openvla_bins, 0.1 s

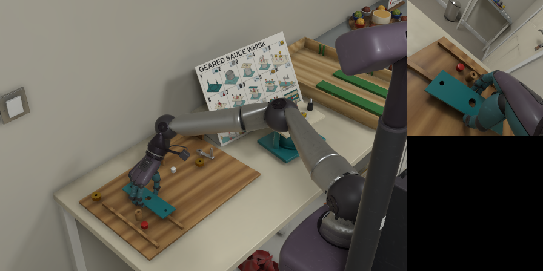R -175 195 1716, 1 79 62, -68 46 -58, 49, tips 15 13 124, 24 77 125, 7 77 125, -9 40 61, -20 39 55. Base. Camera 1248, -1 -79 -62

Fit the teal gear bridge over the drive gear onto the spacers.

137 121 129 128 134 132 91 128 128 128 128 128 128 128 128 128 128 128 127 128 128 127 128 128 128
